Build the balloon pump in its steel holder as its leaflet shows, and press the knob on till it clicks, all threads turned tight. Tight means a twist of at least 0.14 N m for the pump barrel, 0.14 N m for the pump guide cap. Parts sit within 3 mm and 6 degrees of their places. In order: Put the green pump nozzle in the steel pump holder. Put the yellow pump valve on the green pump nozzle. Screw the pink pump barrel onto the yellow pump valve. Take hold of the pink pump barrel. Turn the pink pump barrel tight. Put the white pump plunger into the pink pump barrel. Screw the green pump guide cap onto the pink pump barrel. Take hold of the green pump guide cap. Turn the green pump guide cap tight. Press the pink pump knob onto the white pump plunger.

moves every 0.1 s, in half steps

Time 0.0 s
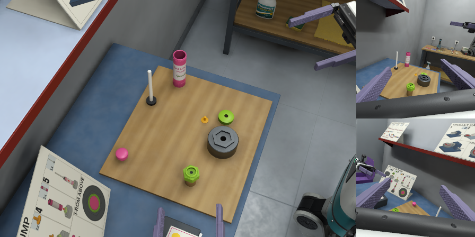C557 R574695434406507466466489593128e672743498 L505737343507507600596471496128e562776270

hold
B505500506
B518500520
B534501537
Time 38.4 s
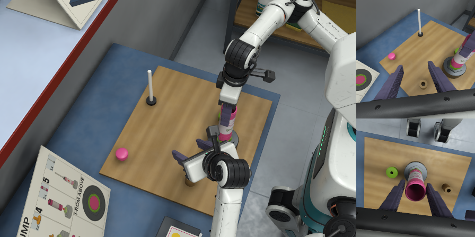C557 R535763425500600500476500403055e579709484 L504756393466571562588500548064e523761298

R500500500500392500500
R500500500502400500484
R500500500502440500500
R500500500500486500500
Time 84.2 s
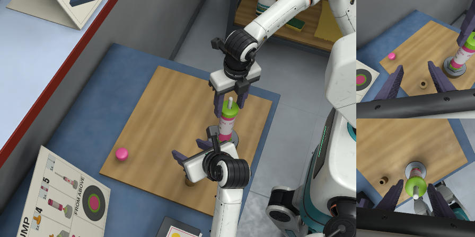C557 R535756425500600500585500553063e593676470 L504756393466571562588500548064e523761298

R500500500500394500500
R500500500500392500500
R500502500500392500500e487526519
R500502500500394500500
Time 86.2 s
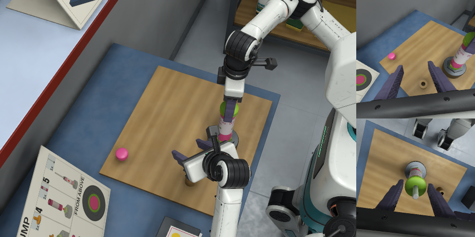C557 R535756425500600500497500400063e580704483 L504756393466571562588500548064e523761298

R500500500500438500500
hold
hold
R500500500502500500486
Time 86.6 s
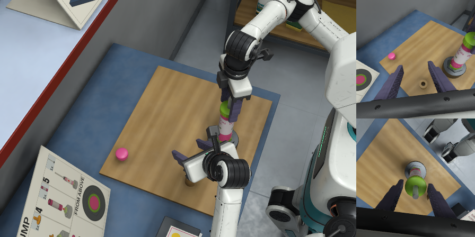C557 R535756425500600500524500403063e579706483 L504756393466571562588500548064e523761298

hold
hold
hold
hold
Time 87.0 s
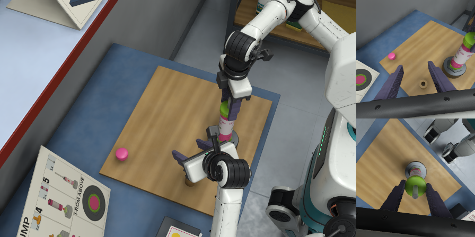C557 R534756425500600500524500403052e579706483 L504756393466571562588500548064e523761298

hold
R500500500500508500495
R500500500500542500500
R500502500500580500500e511482502
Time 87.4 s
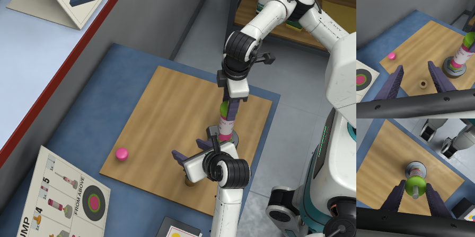C557 R534756425500600500502500400052e579705482 L504756393466571562588500548064e523761298

R500502500500596500500
R500502500500598500500
R500502500500598500500
R500502500500598502500
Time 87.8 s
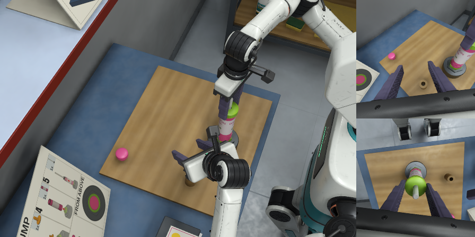C557 R535756425500600500433500426052e581701482 L504756393466571562588500548064e523761298

R500502500500598502500e512476498
R500502500500598500500
R500502500500598500500
R500502500500598500500
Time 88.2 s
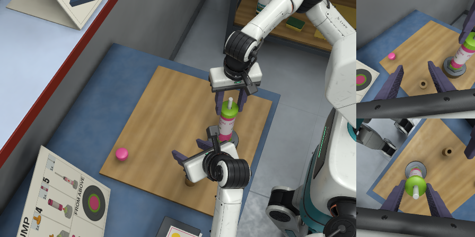C557 R535756425500600500400500491052e583696481 L504756393466571562588500548064e523761298

R500502500500598500500e513476495
R500502498500600502500
R500502498500600502500
R498502500500598500500
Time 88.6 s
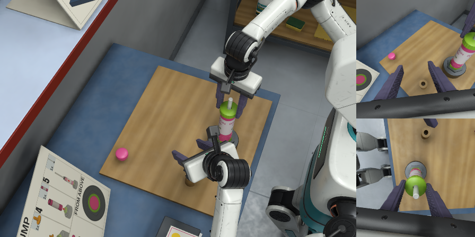C557 R535756425500600500422500562052e586691480 L504756393466571562588500548064e523761298

R498502500500598500500e513476491
R500502500500596502500
R500502500500584502500
R498502500500572500500
